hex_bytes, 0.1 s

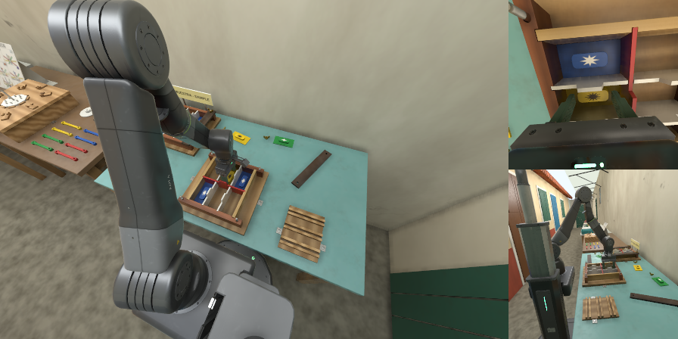R -113 662 415, 0 100 0, -36 0 -93, 68. Base. Head -68 56. Camera 710, 0 83 56, 100 0 0

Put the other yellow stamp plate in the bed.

7F97E87468037FF7F2621800800800800800
